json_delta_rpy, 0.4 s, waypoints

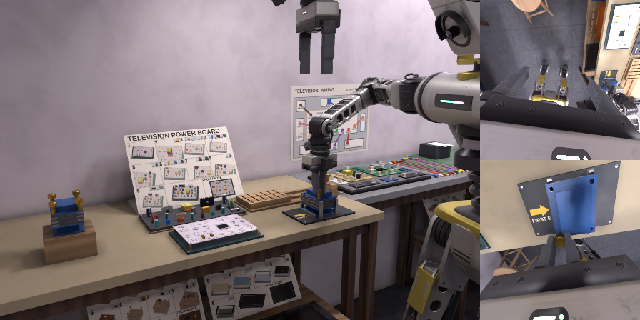R 259 -402 102, 0 0 -100, -94 -34 0, 18. L 441 10 492, 0 0 -100, 0 -100 0, 110. Base. Camera 746 800 489, -18 -96 -22, -98 19 -2

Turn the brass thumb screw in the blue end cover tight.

{"right": {"position": {"x": -0.5, "y": 0.7, "z": 1.0}, "rotation": {"roll": 0.2, "pitch": -0.2, "yaw": -56.9}, "grip": 0.10}, "left": {"position": {"x": 0.3, "y": 0.1, "z": -0.4}}, "base": {"forward": 0.4, "left": 0.0, "turn_left": 0.0}}
